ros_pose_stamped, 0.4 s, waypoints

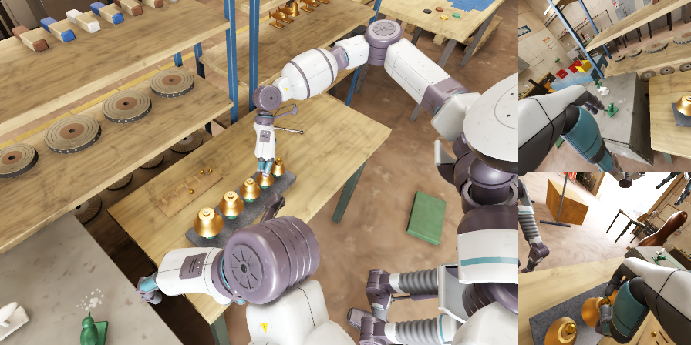R 649 -160 127, 0 1 -100, -22 98 1, 11, tips 24 36 133, 26 79 136, 8 55 83. L 593 398 438, 0 -1 -100, -97 -24 0, 119, tips 21 14 152, 30 -130 154, 6 -130 154. Base. Camera 445 544 992, 20 -61 -77, -94 -34 3
right_pose: {position: {x: 0.6488, y: -0.1598, z: 0.1272}, orientation: {x: -0.108, y: 0.994, z: 0.005, w: 0.002}}
right_gripper: {position: 0.0105}
right_thumb: {thumb_x: 0.0237, thumb_y: 0.0359, thumb_z: 0.1326}
right_index: {index_x: 0.0260, index_y: 0.0791, index_z: 0.1356}
right_middle: {middle_x: 0.0084, middle_y: 0.0546, middle_z: 0.0832}
left_pose: {position: {x: 0.5931, y: 0.3982, z: 0.4376}, orientation: {x: 0.789, y: -0.615, z: 0.003, w: 0.001}}
left_gripper: {position: 0.1190}
left_thumb: {thumb_x: 0.0215, thumb_y: 0.0137, thumb_z: 0.1519}
left_index: {index_x: 0.0299, index_y: -0.1296, index_z: 0.1536}
left_middle: {middle_x: 0.0058, middle_y: -0.1301, middle_z: 0.1545}
base: {forward: 0.0000, left: 0.0000, turn_left: 0.000}

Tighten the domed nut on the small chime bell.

right_pose: {position: {x: 0.6481, y: -0.1588, z: 0.1272}, orientation: {x: -0.519, y: 0.855, z: 0.000, w: -0.003}}
right_gripper: {position: 0.0107}
right_thumb: {thumb_x: 0.0236, thumb_y: 0.0364, thumb_z: 0.1338}
right_index: {index_x: 0.0252, index_y: 0.0808, index_z: 0.1348}
right_middle: {middle_x: 0.0084, middle_y: 0.0541, middle_z: 0.0912}
left_pose: {position: {x: 0.5935, y: 0.3986, z: 0.4372}, orientation: {x: 0.789, y: -0.615, z: 0.004, w: 0.002}}
